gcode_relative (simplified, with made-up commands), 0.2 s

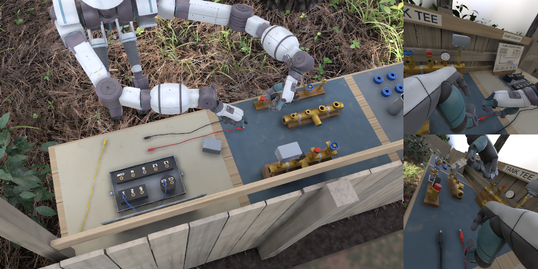R 781 485 55, 15 17 -97, 54 81 23, 12, tips 24 35 133, 26 81 135, 9 55 93. L 779 625 200, -9 -66 -74, -99 14 0, 12, tips 24 -35 133, 26 -81 135, 9 -54 93. Base. Camera 1549 -33 1701, -41 18 -89, 29 96 6

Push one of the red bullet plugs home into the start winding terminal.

T1 G91 G1 X-1.5 Y-3.9 Z1.5 A5.8 B6.5 C-8.3 S12.8
T2 G91 G1 X0.0 Y0.0 Z0.0 A0.0 B0.0 C0.0 S12.7
